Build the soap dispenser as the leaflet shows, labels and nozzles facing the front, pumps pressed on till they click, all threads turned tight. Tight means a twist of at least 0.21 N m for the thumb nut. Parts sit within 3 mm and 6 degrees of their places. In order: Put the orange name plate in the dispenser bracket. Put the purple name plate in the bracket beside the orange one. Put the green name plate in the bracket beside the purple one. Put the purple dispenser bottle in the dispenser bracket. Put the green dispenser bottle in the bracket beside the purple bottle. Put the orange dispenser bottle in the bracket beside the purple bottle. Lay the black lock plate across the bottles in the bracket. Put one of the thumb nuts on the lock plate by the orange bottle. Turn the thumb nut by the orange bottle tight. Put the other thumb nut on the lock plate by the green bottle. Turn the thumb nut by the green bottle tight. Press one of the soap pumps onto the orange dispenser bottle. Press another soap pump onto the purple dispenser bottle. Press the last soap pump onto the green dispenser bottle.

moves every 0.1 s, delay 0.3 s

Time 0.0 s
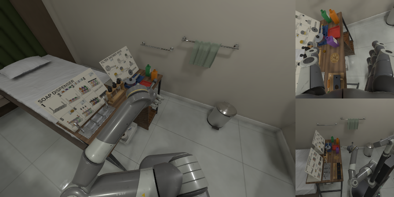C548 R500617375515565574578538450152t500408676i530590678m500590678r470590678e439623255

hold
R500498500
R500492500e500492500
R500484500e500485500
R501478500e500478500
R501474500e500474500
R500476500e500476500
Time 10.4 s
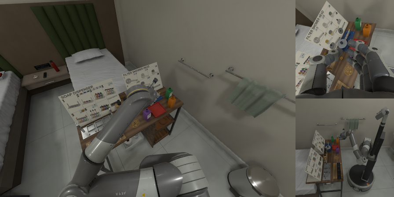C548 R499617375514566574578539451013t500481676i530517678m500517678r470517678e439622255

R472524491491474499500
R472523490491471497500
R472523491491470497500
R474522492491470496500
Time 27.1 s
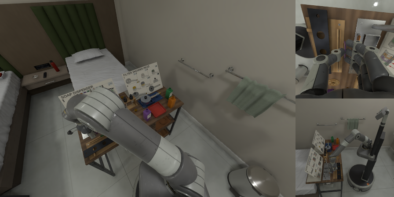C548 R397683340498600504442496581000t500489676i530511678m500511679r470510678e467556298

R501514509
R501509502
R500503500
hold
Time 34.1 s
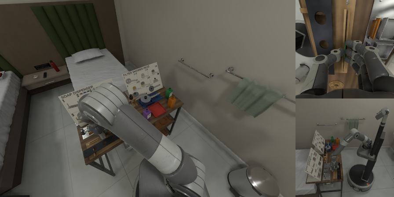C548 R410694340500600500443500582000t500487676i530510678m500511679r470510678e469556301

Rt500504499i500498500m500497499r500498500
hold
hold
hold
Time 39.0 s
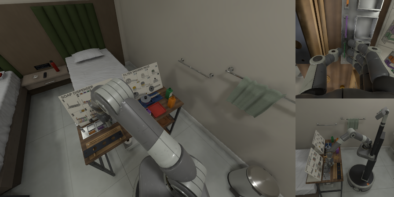C548 R414694365496600505443493582013t500481676i530517678m500517679r470517679e472560312

R502455499499500500500t500497500i500503500m500503500r500503500
R508450497498500501500t500488500i500511500m500511500r500512500
R515451494497499503500t500480500i500519500m500519500r500520500
R524454491496498504500t500477500i500523500m500522500r500522500
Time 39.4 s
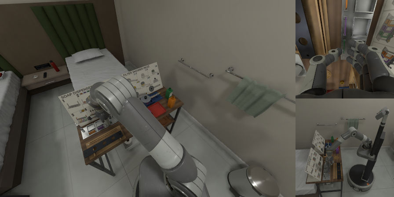C548 R414684365496600506443493582014t500481676i530517678m500518679r470517679e475555310

R532459489495498504500m500517499r500517499
R538464489495498504500
R541467489495498504500t500495499
R544470489494497504500
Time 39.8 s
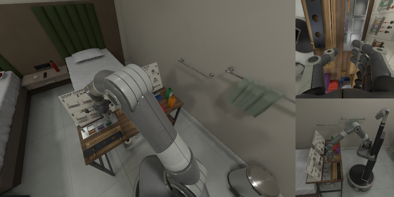C548 R422661362490600501442493581052t500461677i530537679m500537679r470537679e493539303

R547473491494497505500
R549476494494498505500
R549478497493497505500
R550481500493497505500
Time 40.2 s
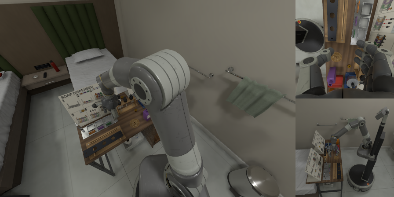C548 R437648358484599495440494580065t500455676i530543678m500543678r470544678e506531298

R551483503493497505500
R552485507493497505500
R552488511493497505500
R551492518493497504500
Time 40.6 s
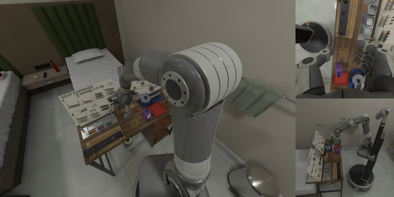C548 R459638356476596486437495578066t500454676i530543678m500544678r470544678e521525291

R549496523493497504500
R546501529494497504500e498510533
R542506534494497505500
R535514538494497504500
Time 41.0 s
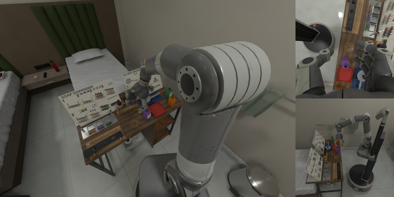C547 R484632362468592475434497575066t500454676i530543678m500544678r470544678e527525295

R530522541494498504500
R521530540495498504500
R513537536496498503500
R505541525497498503500
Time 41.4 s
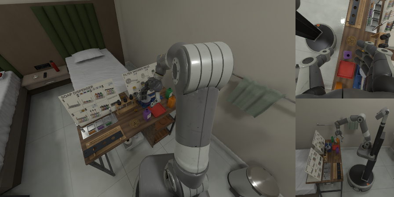C548 R499634375464587467431498572066t500454676i530543678m500544678r470544678e526531309

R500541515498499503500
R498533505499499501500
R496523499500500500500
R497512497
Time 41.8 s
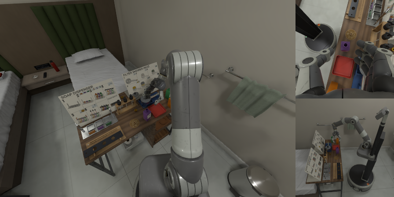C548 R505649390460582459428500570066t500454676i530543678m500544678r470544678e528545331

hold
hold
R500499500500500500500
hold
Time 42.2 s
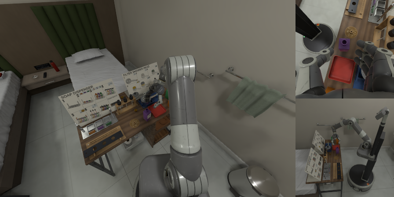C548 R504660391460581458428500569066t500454676i530543678m500544678r470544678e527551337

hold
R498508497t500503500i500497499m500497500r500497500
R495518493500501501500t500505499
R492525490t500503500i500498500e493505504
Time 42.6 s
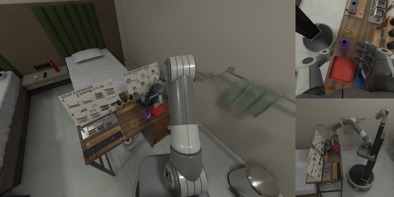C548 R504660391460581458428500569066t500454676i530543678m500544678r470544678e527550337

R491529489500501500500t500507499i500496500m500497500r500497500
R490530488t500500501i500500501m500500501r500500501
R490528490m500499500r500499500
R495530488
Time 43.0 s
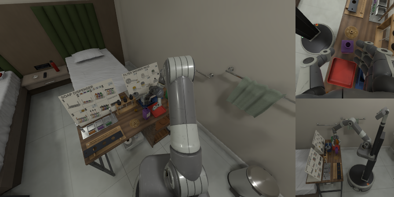C548 R502668388458581458429500570060t500457675i530541678m500541678r470541678e525553339

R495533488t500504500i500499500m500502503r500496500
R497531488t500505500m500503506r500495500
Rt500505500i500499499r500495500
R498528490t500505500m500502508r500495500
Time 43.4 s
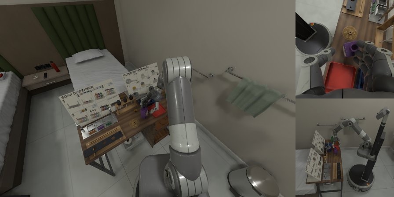C547 R498673387454580462430494571060t500458676i530543679m500541673r470540678e524553340

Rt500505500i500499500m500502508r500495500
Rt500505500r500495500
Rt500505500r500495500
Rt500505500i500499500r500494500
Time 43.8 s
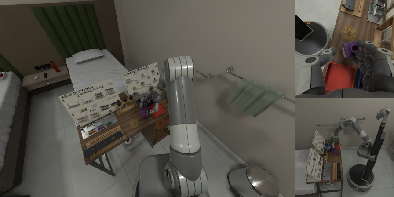C547 R497674387452581465431490571056t500463676i530543678m500542670r470537678e525552339

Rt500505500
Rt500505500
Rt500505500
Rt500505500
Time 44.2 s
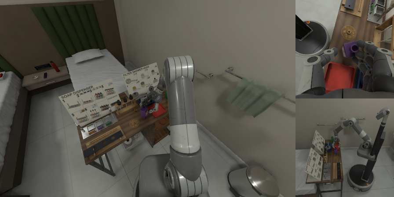C547 R497674387452581466431489571050t500468676i530544678m500542670r470537678e525551339

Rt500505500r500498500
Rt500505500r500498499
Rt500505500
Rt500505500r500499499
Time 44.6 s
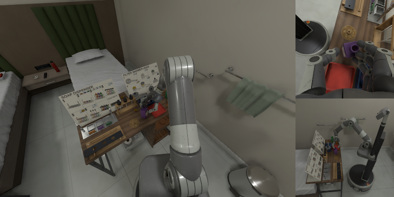C547 R497674387452581466431489571045t500474676i530544678m500542670r470537679e525551339

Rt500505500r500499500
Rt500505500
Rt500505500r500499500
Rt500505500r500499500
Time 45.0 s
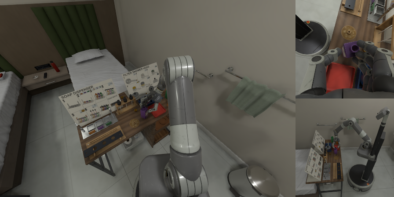C547 R497674387452581466431489571040t500479676i530544678m500542670r470537678e525551339

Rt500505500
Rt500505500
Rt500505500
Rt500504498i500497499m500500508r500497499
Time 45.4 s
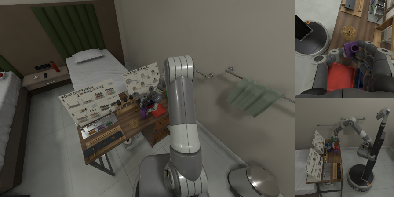C547 R497674387452581466431489571034t500485676i530544678m500542670r470537678e525551339

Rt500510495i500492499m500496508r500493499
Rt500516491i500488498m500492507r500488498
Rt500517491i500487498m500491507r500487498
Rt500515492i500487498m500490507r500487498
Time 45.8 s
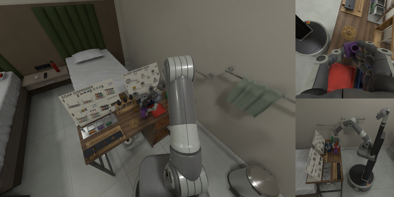C547 R497674387452581466431490571029t500490676i530544678m500542670r470537678e525551339

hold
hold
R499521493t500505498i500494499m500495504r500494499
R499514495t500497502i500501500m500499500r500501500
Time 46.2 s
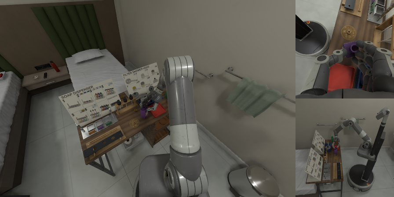C547 R497674387453581466431490571022t500496672i530541678m500541670r470535678e525551339

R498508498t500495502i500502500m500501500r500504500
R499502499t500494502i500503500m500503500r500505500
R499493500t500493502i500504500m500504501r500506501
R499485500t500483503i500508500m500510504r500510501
